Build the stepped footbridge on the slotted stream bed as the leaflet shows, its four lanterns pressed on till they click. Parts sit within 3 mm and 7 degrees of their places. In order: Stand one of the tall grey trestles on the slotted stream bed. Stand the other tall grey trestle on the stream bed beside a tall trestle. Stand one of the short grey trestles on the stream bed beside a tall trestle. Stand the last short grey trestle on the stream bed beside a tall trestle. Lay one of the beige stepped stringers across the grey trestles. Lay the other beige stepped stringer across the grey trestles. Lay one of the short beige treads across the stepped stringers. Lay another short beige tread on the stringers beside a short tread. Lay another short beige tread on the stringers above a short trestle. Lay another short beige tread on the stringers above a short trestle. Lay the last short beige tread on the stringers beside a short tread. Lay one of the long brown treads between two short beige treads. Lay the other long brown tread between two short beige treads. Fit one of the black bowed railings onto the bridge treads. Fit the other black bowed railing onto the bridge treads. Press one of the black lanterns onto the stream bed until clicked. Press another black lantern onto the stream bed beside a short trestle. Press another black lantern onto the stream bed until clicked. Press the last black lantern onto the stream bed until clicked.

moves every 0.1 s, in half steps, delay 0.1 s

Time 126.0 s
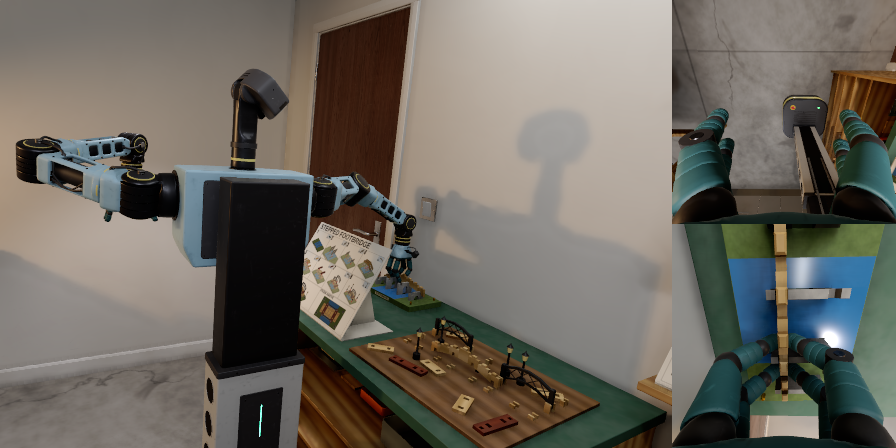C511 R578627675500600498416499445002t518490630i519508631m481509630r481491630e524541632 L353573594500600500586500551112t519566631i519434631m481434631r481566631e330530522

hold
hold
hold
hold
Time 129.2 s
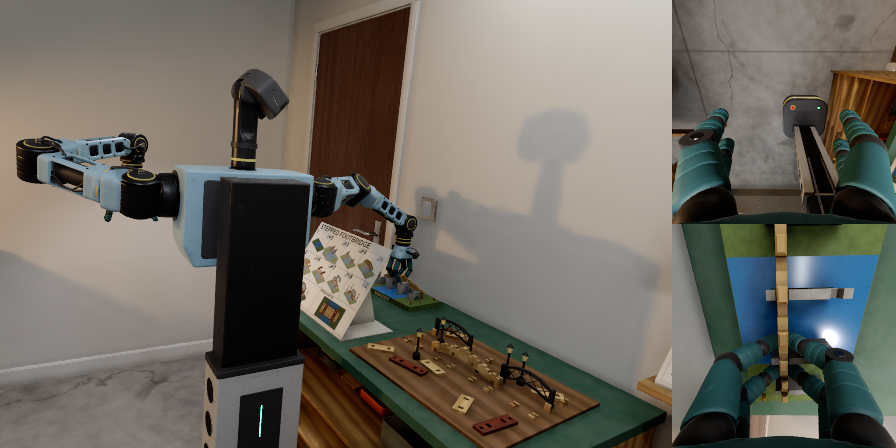C511 R578628675499600499416499445002t518490630i519509631m481509630r481491630e524541632 L354573594500600500586500551112t519566631i519434631m481434631r481566631e329530522

hold
R500504497
hold
hold
R501498498500500500500
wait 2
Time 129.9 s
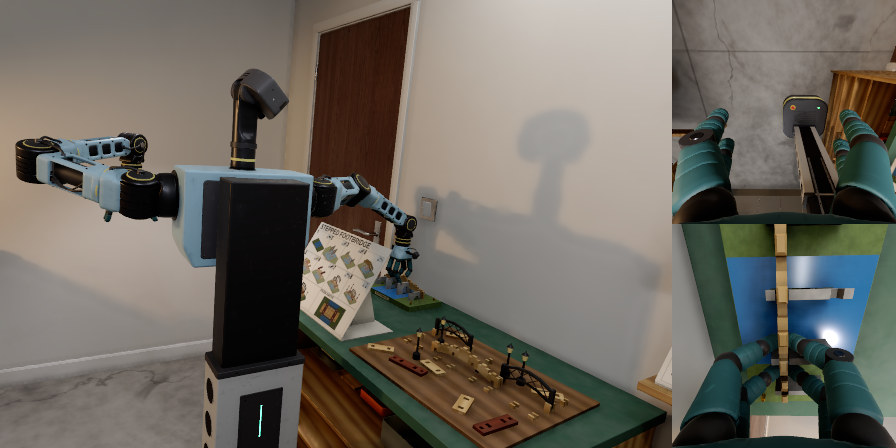C511 R578628675499600499416499445002t518490630i519509631m481509630r481491630e524542632 L354574594500600500586500551112t519566631i519434631m481434631r481566631e330530522

R500500497
hold
R500498497
hold
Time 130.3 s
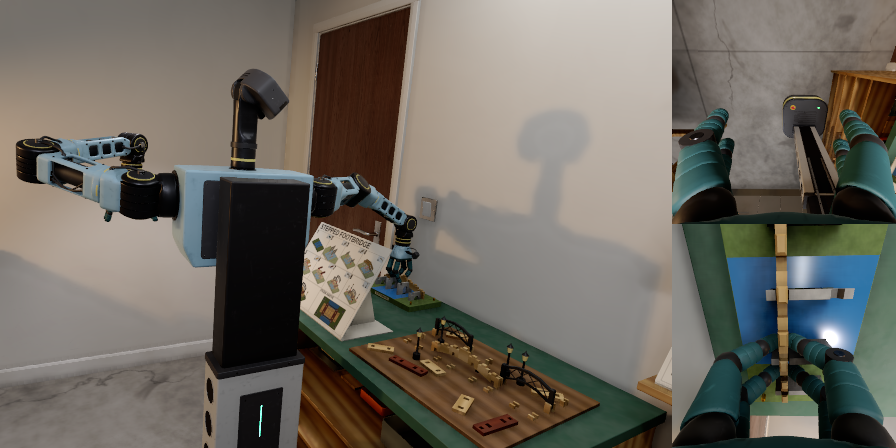C511 R578628675499600499416499445002t518490630i519509631m481509630r481491630e524541632 L354573594500600500586500551112t519566631i519434631m481434631r481566631e329530522

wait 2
Rt500512495i500481490m500481490r500519490
Rt500505498i500492496m500492496r500508496
Rt500499500i500501500m500501500r500499500
Rt500497500i500503500m500503500r500497500
Rt500495500i500504500m500504500r500495500
Rt500493500i500508500m500506500r500493500
Rm500506501
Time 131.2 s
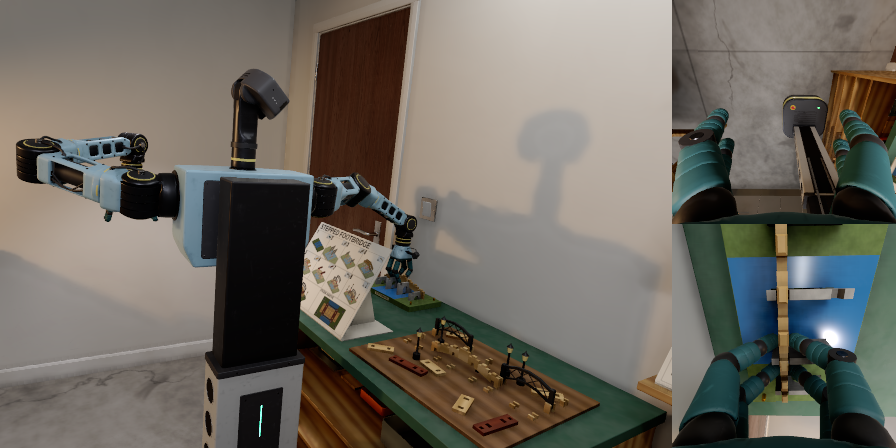C511 R578628676499600499416499445010t518486631i519512631m481513630r481487630e524541632 L354573594500600500586500551112t519566631i519434631m481434631r481566631e330530522

Ri500504500r500497501
R500496497
R498478496m500501500
R497456493
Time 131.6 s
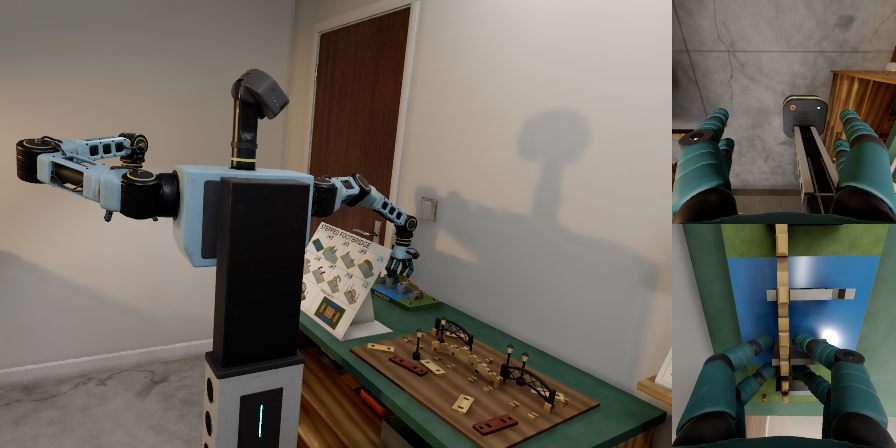C511 R578628676499600499416499445020t518482631i519518631m481518631r481482631e524541632 L354573594500600500586500551112t519566631i519434631m481434631r481566631e329530522

R501424478
R504398456r500499500
R510396424
R516410394
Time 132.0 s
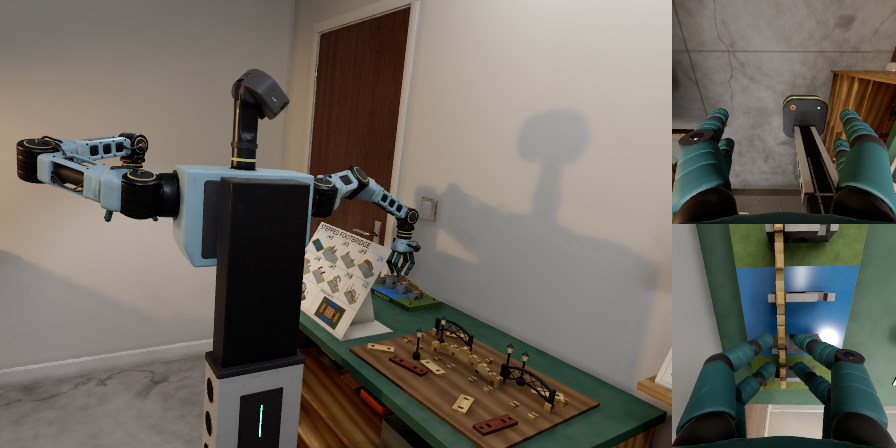C511 R579614671499600500416499445020t518482631i519518631m481518631r481482631e520529632 L354573594500600500586500551112t519566631i519434631m481434631r481566631e329530522

R520438370
R524464355
R524486348
R522498347
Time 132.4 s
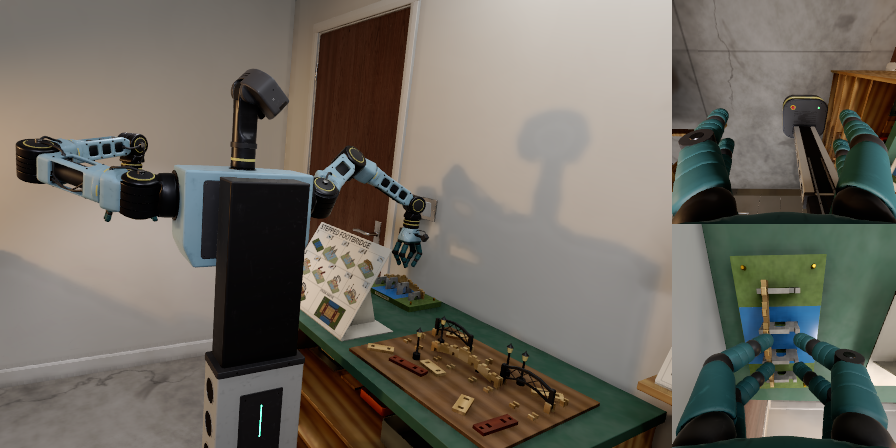C511 R582606652499600500416500445020t518482631i519518631m481518631r481482631e518516628 L354573594500600500586500551112t519566631i519434631m481434631r481566631e330530522

R522504347
R522504347
R522506347
R523506345
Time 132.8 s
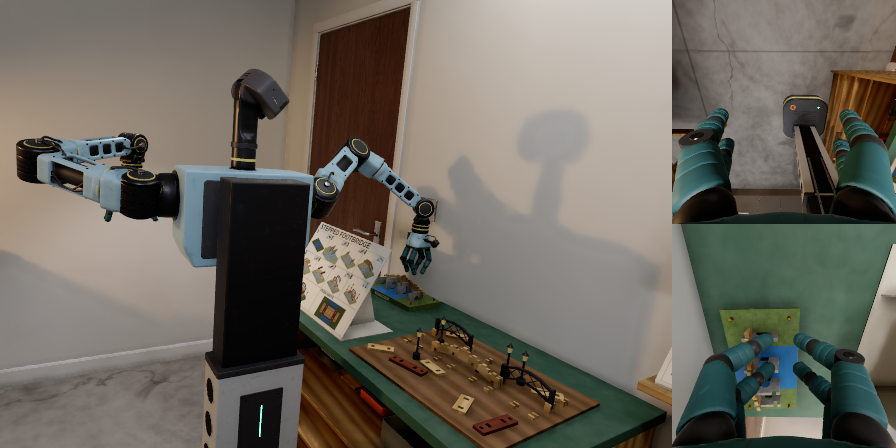C511 R586607628499600500416499445020t518482631i519518631m481518631r481482631e522511624 L354573594500600500586500551112t519566631i519434631m481434631r481566631e330530522

R523506345
R522506347
R522506347
R524504348
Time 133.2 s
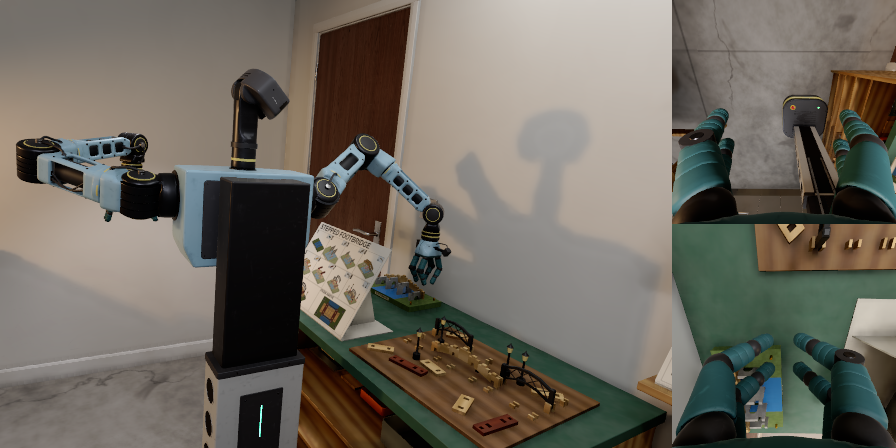C511 R589608604499600500416499445020t518482631i519518631m481518631r481482631e531509618 L354573594500600500586500551112t519566631i519434631m481434631r481566631e330530522

R524504348
R524504348
R524506348
R523506350e566552466
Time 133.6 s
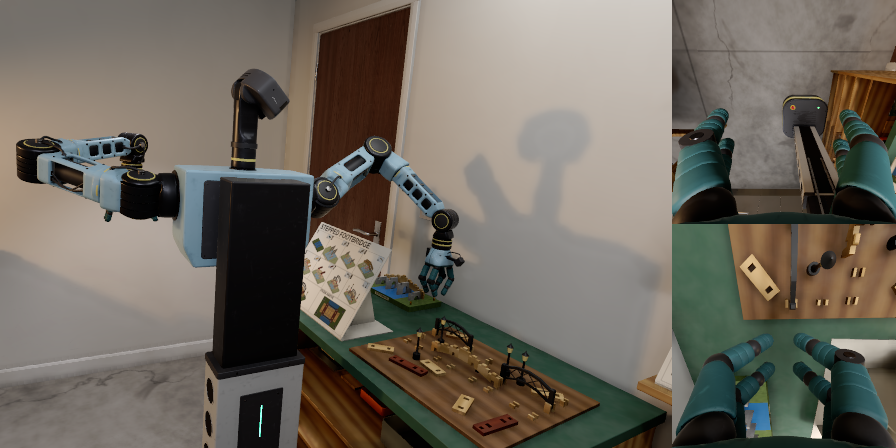C511 R593609580499600500416499445020t518482631i519518631m481518631r481482631e541512612 L354573594500600500586500551112t519566631i519434631m481434631r481566631e330530522

R523506350e567572467
R523506350e569592465
R524504348500498497500e568612460
R524504348
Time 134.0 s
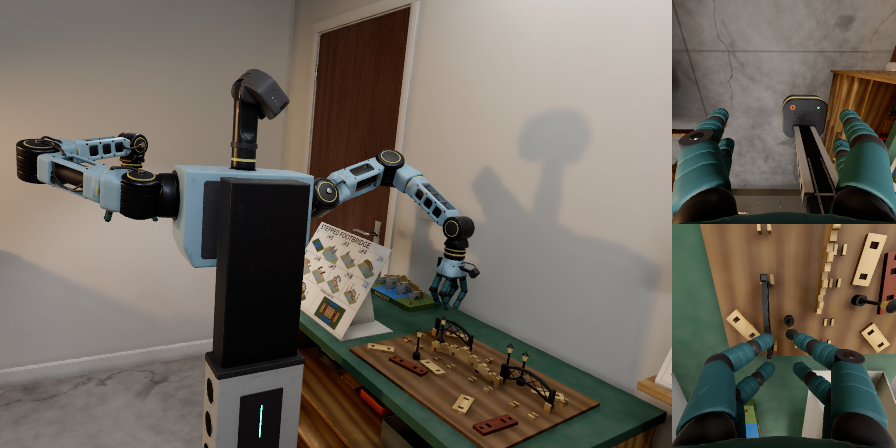C511 R597610553498600500416499445020t518482631i519518631m481518631r481482631e552526606 L354573594500600500586500551112t519566631i519434631m481434631r481566631e330530522

R523508352
R521516358
R517530385
R511546415
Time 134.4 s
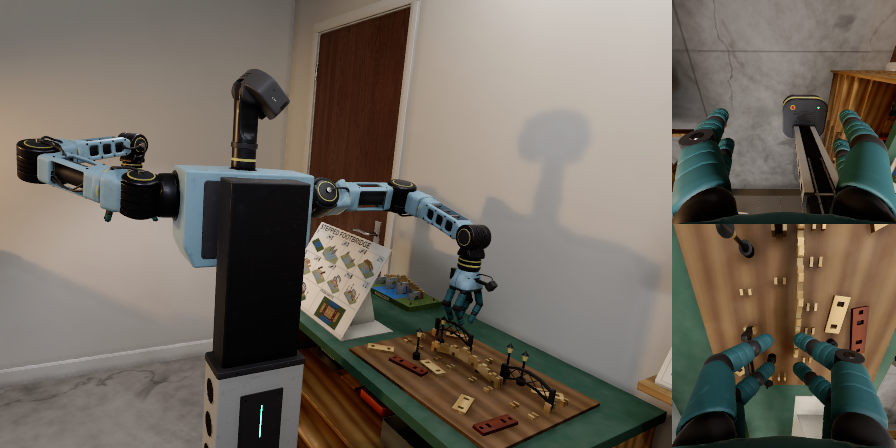C511 R601611532499600500417499445020t518482631i519518631m481518631r481482631e561548594 L354573594500600500586500551112t519566631i519434631m481434631r481566631e330530522

R506546450
R502540477
R500526493
hold
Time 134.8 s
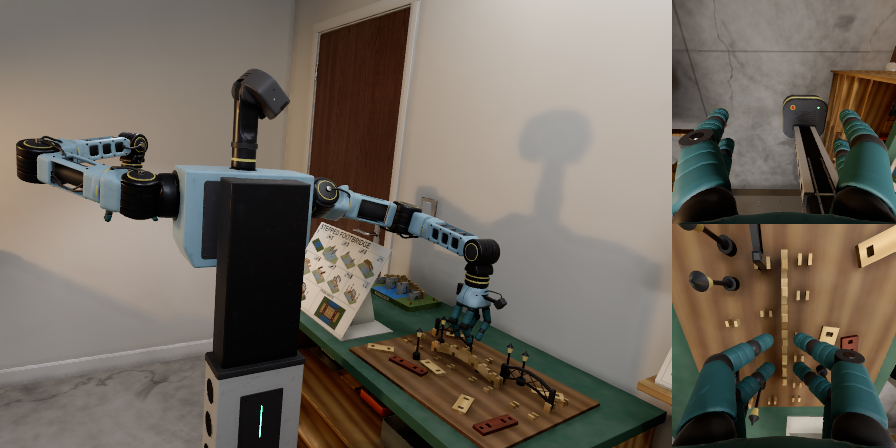C511 R602618524499600500417499444020t518482631i519518631m481518631r481482631e562556588 L354573594500600500586500551112t519566631i519434631m481434631r481566631e330530522

hold
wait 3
R498500499
hold
R498502499
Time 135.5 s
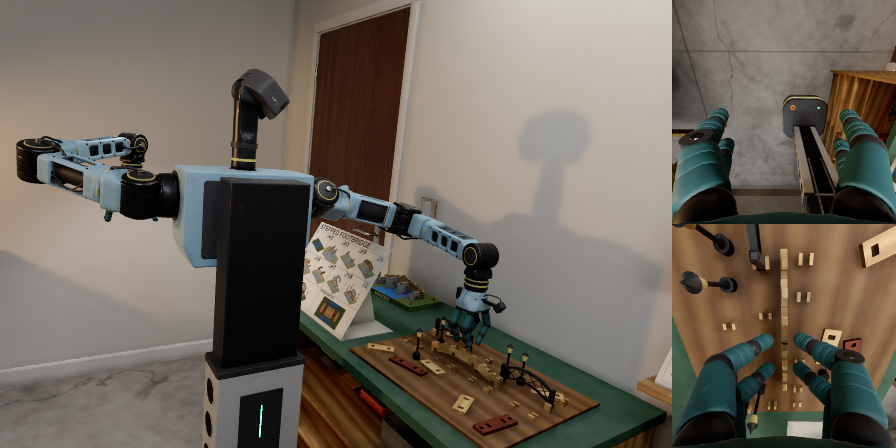C511 R602620524500600500417500445020t518482631i519518631m481518631r481482631e562556588 L354573594500600500586500551112t519566631i519434631m481434631r481566631e330530522

hold
R500500500
hold
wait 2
R498520499
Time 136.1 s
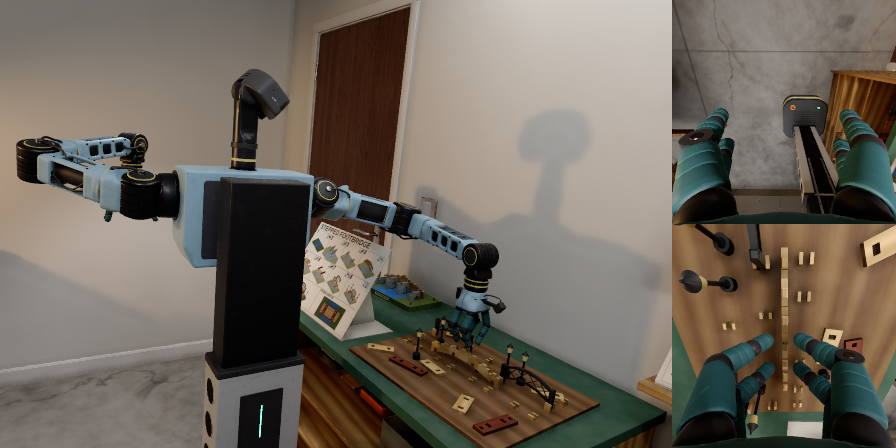C511 R602620524500600500417500445020t518482631i519518631m481518631r481482631e562556589 L354573594500600500586500551112t519566631i519434631m481434631r481566631e330530522

R496538499
R496552499
R498552499
R498542499500502500500
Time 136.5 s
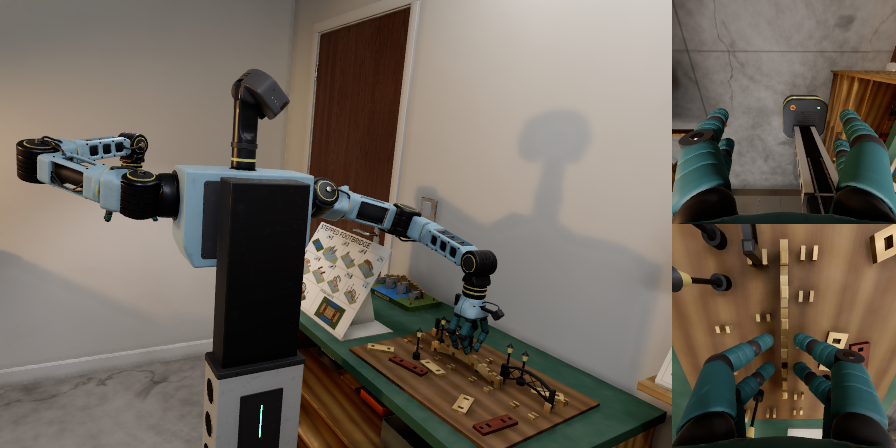C511 R602627525500600500417499445020t518482631i519518631m481518631r481482631e562558588 L354573594500600500586500551112t519566631i519434631m481434631r481566631e330530522

R498530499
R498516499
hold
hold
